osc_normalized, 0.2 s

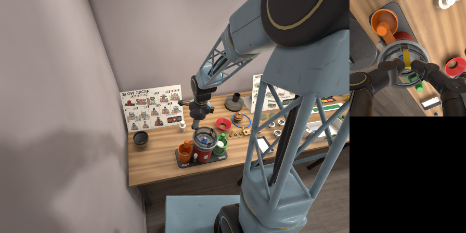R 539 81 316, 8 -2 -100, 94 -33 9, 7, tips 0 -16 175, 30 95 176, 0 14 178, -30 95 176. Base. Camera 17 203 984, 65 -1 -76, -1 -100 0

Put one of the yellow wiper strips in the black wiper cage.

[-0.006, -0.005, -0.020, 0.000, 0.000, 0.000, 1.00, 0.000, 0.000, 0.000, 0.000, 0.000, 0.000, 0.000, 0.000, 0.000, 0.000, 0.000, 0.000, 0.000, 0.000, 0.000]
